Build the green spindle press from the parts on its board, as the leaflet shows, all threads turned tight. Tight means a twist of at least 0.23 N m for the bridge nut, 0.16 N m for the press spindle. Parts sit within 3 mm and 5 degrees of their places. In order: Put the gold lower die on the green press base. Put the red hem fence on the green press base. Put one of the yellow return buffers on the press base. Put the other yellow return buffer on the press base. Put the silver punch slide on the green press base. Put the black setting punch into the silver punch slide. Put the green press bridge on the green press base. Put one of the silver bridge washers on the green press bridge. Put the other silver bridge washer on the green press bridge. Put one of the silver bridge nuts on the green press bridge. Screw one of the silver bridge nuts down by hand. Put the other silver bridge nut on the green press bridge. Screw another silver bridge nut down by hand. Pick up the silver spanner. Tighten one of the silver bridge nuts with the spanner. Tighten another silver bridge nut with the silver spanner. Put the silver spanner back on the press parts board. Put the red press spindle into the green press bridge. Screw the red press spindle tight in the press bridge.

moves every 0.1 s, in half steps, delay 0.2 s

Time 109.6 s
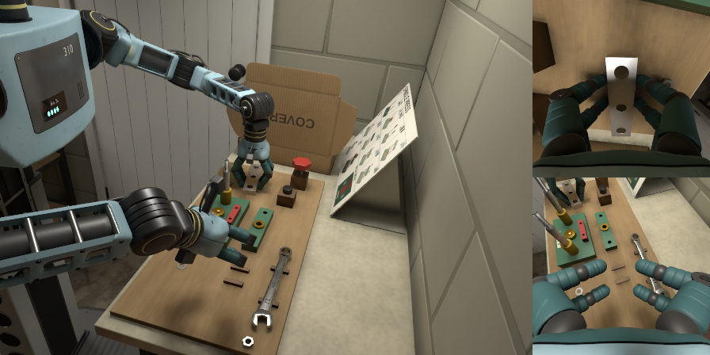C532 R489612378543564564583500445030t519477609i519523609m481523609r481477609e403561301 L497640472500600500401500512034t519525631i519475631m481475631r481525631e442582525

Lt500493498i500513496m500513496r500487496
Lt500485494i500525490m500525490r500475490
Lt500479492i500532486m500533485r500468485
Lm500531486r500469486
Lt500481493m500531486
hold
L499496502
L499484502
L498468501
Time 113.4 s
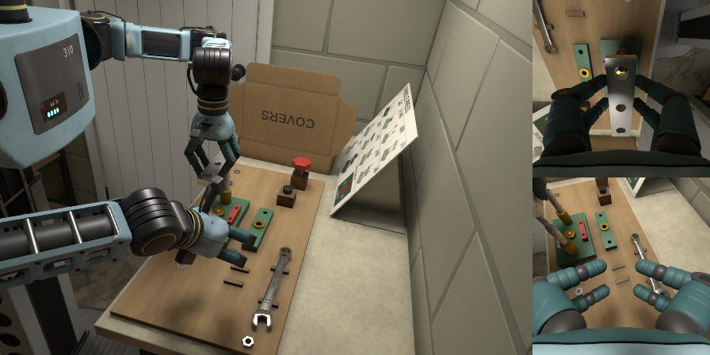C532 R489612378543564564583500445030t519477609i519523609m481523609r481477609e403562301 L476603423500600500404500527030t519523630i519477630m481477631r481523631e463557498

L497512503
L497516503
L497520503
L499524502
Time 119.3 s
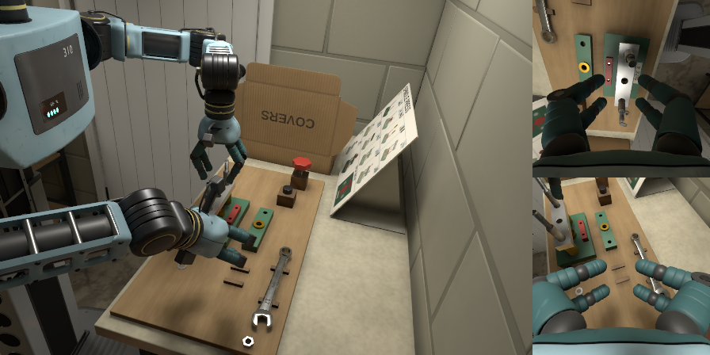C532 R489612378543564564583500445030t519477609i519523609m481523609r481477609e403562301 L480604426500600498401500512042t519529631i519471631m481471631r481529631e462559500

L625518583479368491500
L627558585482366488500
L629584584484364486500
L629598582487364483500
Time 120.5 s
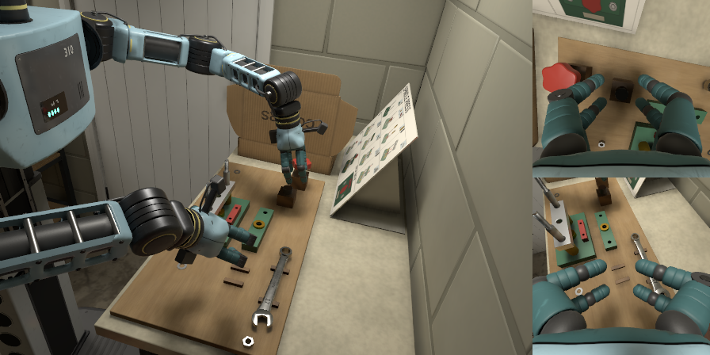C532 R489612378543564564583500445030t519477609i519523609m481523609r481477609e403562301 L525620454526597497491499400043t519529631i519470631m481471631r481529631e458565511

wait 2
L496510499t500499500i500501500
L495520497502500501500t500494499i500509498m500508499r500492499
L495536497t500497500i500504500m500503500r500497500
L498546499t500492498i500512497m500511498r500489498
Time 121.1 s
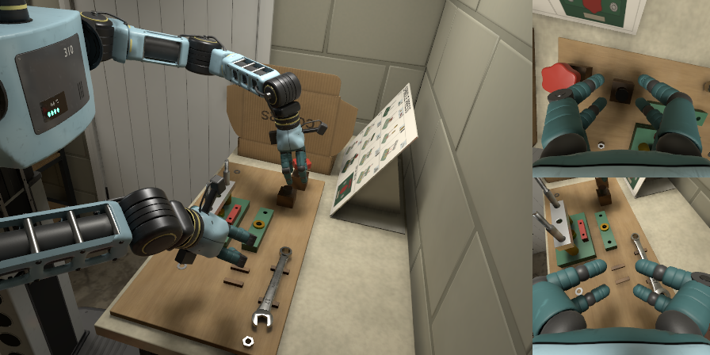C532 R489612378543564564583500445030t519477609i519523609m481523609r481477609e403562301 L525621454526596497491500400043t519529631i519470631m481471631r481529631e458566511

L498548499t500501500i500499500m500499500r500501500
L496542501m500498501r500502501
L497528503i500495501
hold
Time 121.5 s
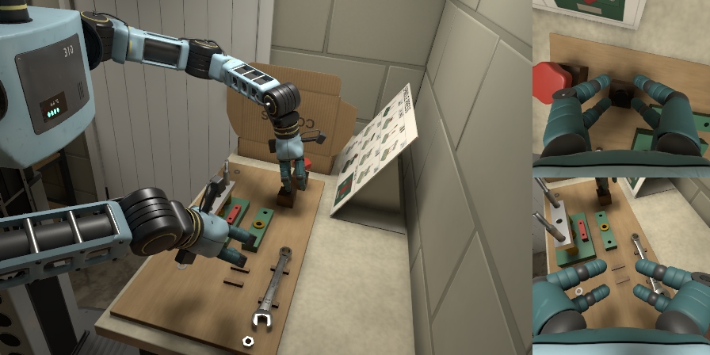C532 R489612378543564564583500445030t519477609i519523609m481523609r481477609e403562301 L525627453525597498491501400028t519523630i519479630m481478630r481522630e458568509

Lm500499500
hold
hold
Lt500495500i500505500m500505500r500495500
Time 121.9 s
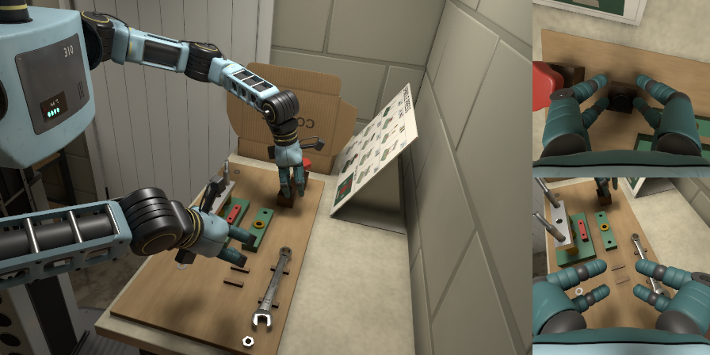C532 R489612378543564564583500445030t519477609i519523609m481523609r481477609e403562301 L525631453526597498491501400036t519526631i519474631m481474631r481526631e457570509

Lt500490500i500510500
Lt500493500i500504500m500505500r500495500
L498498501t500496500i500504500m500505500r500495500
Lt500498500i500503500m500505500r500495500
Lt500497499i500505499m500506498r500494498
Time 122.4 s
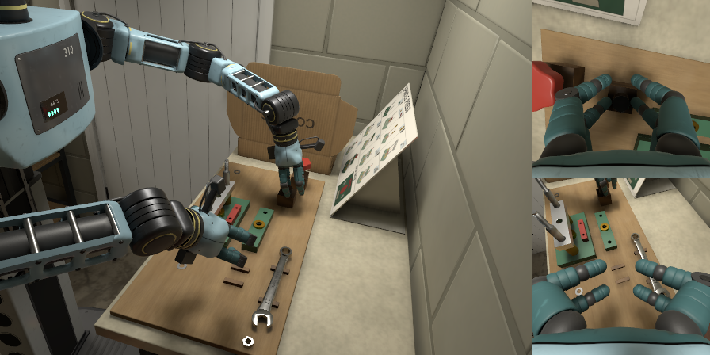C532 R489612378543564564583500445030t519477609i519523609m481523609r481477609e403562301 L525631453526597498491501400022t519519631i519481631m481478631r481521631e457570509

Lt500491497i500514495m500516494r500484494
Lt500485493i500523489m500526488r500474488
Lt500487494i500521489m500528487r500472487
Lt500494497i500510495m500526489r500475489
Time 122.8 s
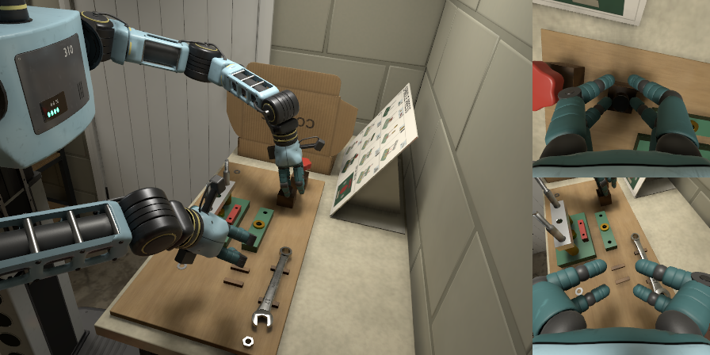C532 R489612378543564564583500445030t519477609i519523609m481523609r481477609e403562301 L525631453526597498491501400012t519514630i519486630m481478632r481521632e457570509

Lt500501501i500499501m500517494r500483494
Lt500508503i500489504m500507498r500494498
Lt500509503i500489504m500506498r500495498
Lt500505501i500493502m500508497r500492497
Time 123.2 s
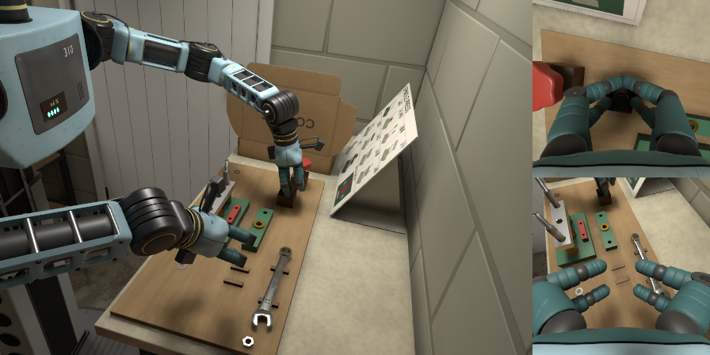C532 R489612378543564564583500445030t519477609i519523609m481523609r481477609e403562301 L525631453526597498491501400000t519508627i519496626m481478632r481521631e457570509

Lt500497499i500504498m500515495r500486495
Lt500489496i500515494m500523491r500477491
L499496502t500484493i500524488m500533484r500468484
L499486502t500488494i500518490m500532484
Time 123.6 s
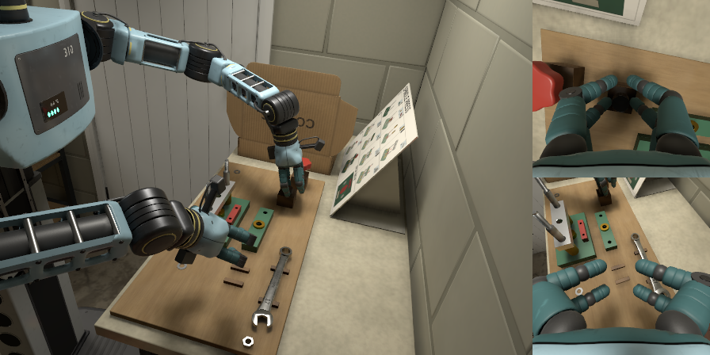C532 R489612378543564564583500445030t519477609i519523609m481523609r481477609e403562301 L525631453526597498491501400007t519513629i519489628m481478631r481521631e457570509

L498470501t500496498i500507496m500527489r500474489
L498444501t500502501i500498501m500517494r500483494
L496426499500502500500t500510504i500486505m500503500r500499501
L493414498500506500500t500509504i500486505
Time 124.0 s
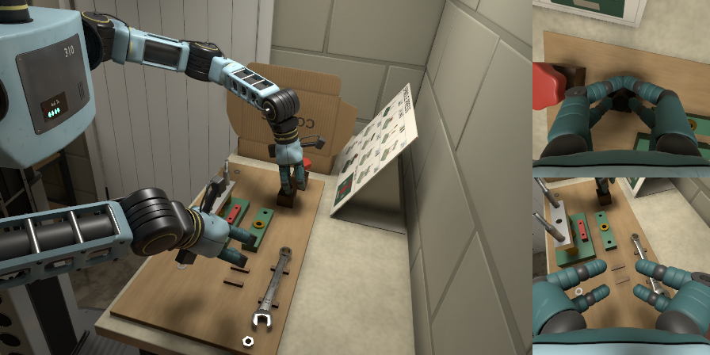C532 R489612378543564564583500445030t519477609i519523609m481523609r481477609e403562301 L525629453526597498491501400000t519508627i519496625m481481631r481517630e457569509

L484406494500514500500i500489504m500504500
L457404478500540500500t500502501i500495502m500505500r500496500
L424406462500572500500i500499501m500506499r500495499
L392414443500604500500m500506499r500494499
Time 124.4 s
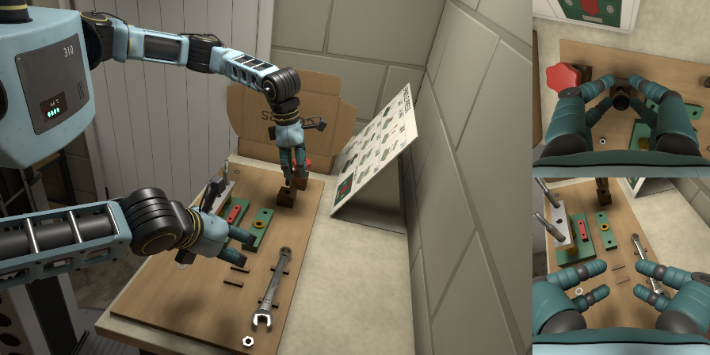C532 R489612378543564564583500445030t519477609i519523609m481523609r481477609e403562301 L525618453526597497488501401016t519517631i519484630m481481632r481519632e458564511

L371428432501626502500m500507498
L361448425501638502500t500499500i500501500r500493498
L355474420501644504500m500508498r500492498
L355510420501646502500
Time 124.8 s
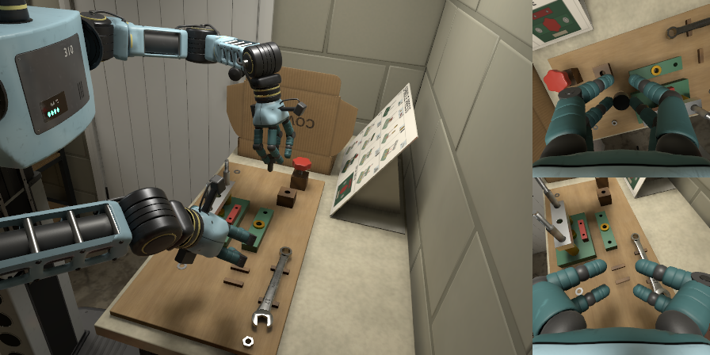C532 R489612378543564564583500445030t519477609i519523609m481523609r481477609e403562301 L508603444521597485438501421018t519517631i519483631m481481632r481519632e456560516

L360540423499642504500m500508498r500491497
L380560434499620502500m500509497
L406562450499592502500r500490497
L441548470499556502500m500510497r500490496
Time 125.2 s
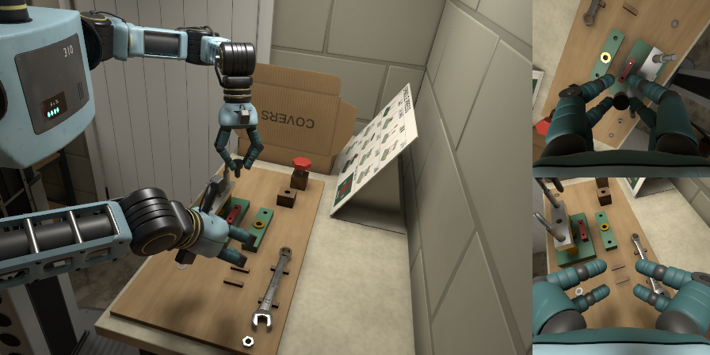C532 R489612378543564564583500445030t519477609i519523609m481523609r481477609e403562301 L487604431504597476401501486016t519516631i519484631m481482632r481519632e456561516

hold
Lm500510496r500489496
Lm500511496
Lr500488496
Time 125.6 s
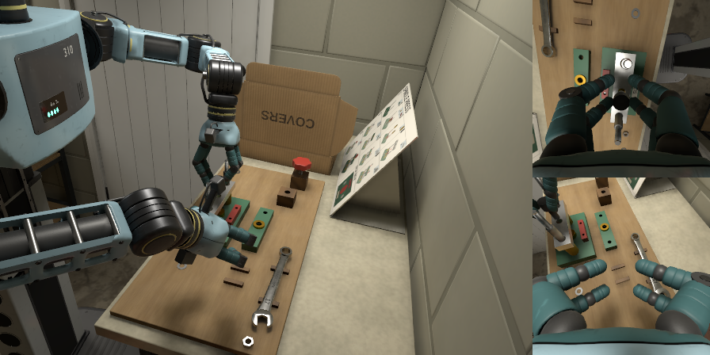C532 R489612378543564564583500445030t519477609i519523609m481523609r481477609e403562301 L477611426496597475402500517016t519516631i519484631m481482632r481519632e457565512

Lm500512496
Lr500487495
L498500501m500512495
L499504502m500513495
L499508502r500486495
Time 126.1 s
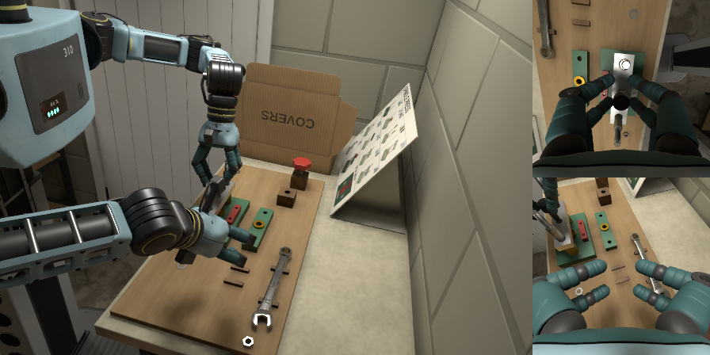C532 R489612378543564564583500445030t519477609i519523609m481523609r481477609e403562301 L477612426495597475402500518016t519516631i519484631m481482632r481518632e457566512

L497510503m500514495
L497512503
L497514503m500515494r500485495
L498520501
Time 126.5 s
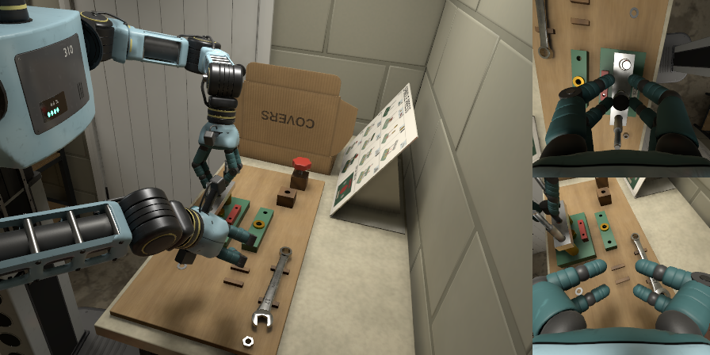C532 R489612378543564564583500445030t519477609i519523609m481523609r481477609e403562301 L477613426495597475402500518016t519516631i519484631m481482632r481518631e457566512

L498524501
L498526501m500516494r500484494
L499526502
L499524502r500483494
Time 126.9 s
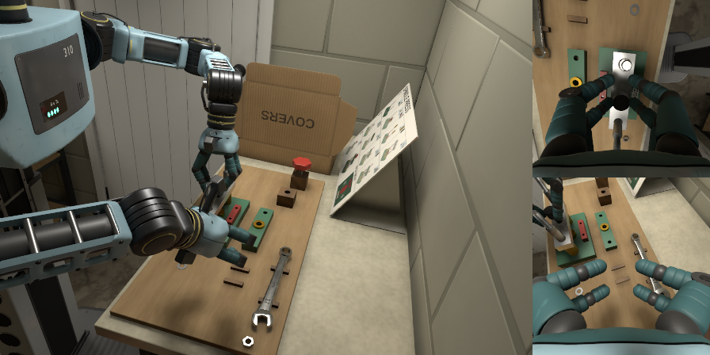C532 R489612378543564564583500445030t519477609i519523609m481523609r481477609e403562301 L477616426495597475402500518016t519516631i519484631m481482631r481518632e457567512

L499518502
Lm500517493r500482493
L498504501
hold
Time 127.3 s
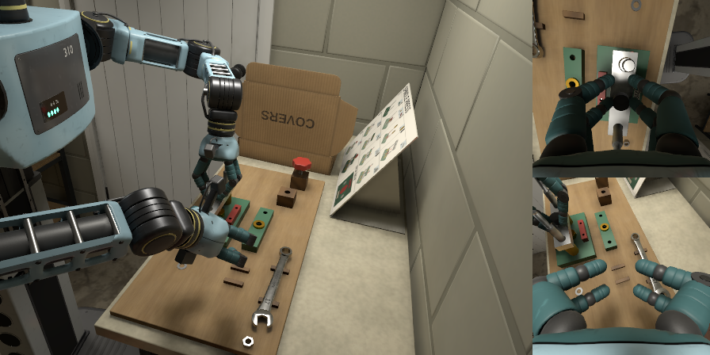C532 R489612378543564564583500445030t519477609i519523609m481523609r481477609e403562301 L477620426495597475402500518016t519516631i519484631m481482631r481518632e456569512

Lm500518493r500481493
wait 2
Lt500512500i500487500m500506495r500494495
Lt500515500i500484500m500500496r500499496
Lt500513500m500498497r500501496
Li500493500m500496498r500503498
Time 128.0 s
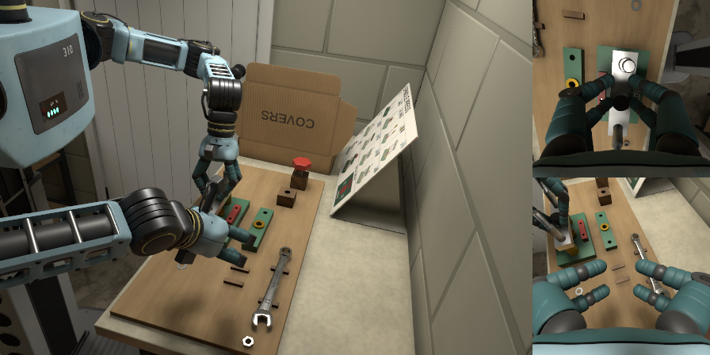C532 R489612378543564564583500445030t519477609i519523609m481523609r481477609e403562301 L477620426495597475402500518021t519519631i519482631m481482631r481518631e456569512

Lm500495500r500505500
Lm500493501r500508501
Lm500492503r500509503
Lm500493503r500508503
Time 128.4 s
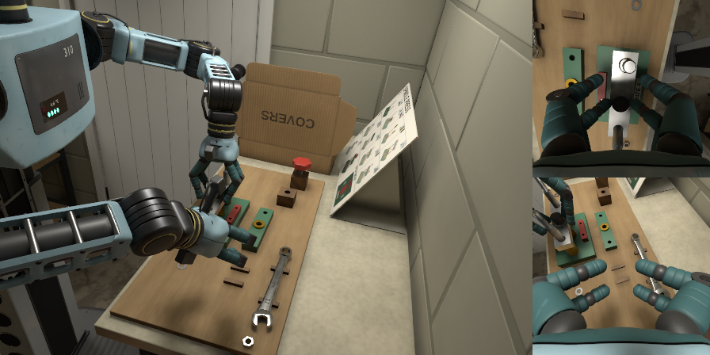C532 R489612378543564564583500445030t519477609i519523609m481523609r481477609e403562301 L477620426495597475402500518046t519531631i519469631m481478628r481521628e456569512

L499498502m500495502r500505502
hold
hold
hold
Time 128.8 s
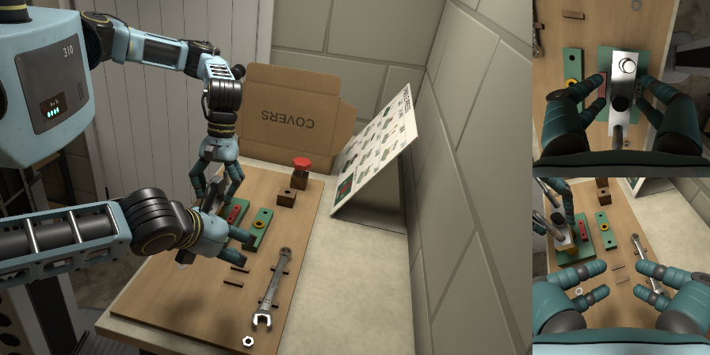C532 R489612378543564564583500445030t519477609i519523609m481523609r481477609e403562301 L477620426495597475402500518047t519531631i519469631m481469631r481530631e456569512

L497490503
L499478502
L499456502
L500434500500502500500
L508418500504502499500
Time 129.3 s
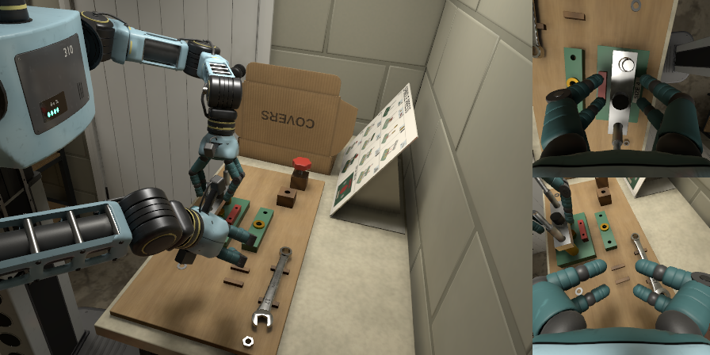C532 R489612378543564564583500445030t519477609i519523609m481523609r481477609e403562301 L477619426495597475402500518047t519531631i519469631m481469631r481531631e456569512

L522410496508504498500
L538420494512504497500
L549438491514506496500
L555470490515506496500
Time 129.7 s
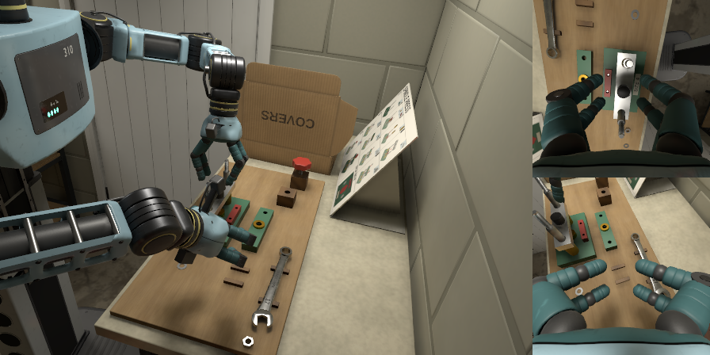C532 R489612378543564564583500445030t519477609i519523609m481523609r481477609e403562301 L479606425496597477402500519047t519531631i519469631m481469631r481531631e458564511

L560508491517506495500
L560548491517506495500
L560582493517506495500
L560604493517506494500
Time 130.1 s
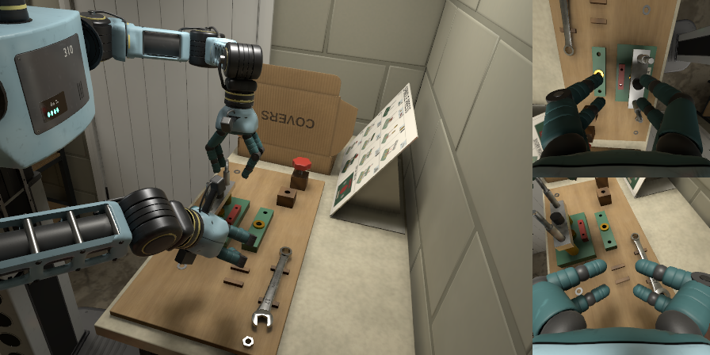C532 R489612378543564564583500445030t519477609i519523609m481523609r481477609e403562301 L488602424496599486403500522047t519531631i519469631m481469631r481531631e461559503

L560616493517506494500
L554612492515506494500
L542600495513504495500
L528574497
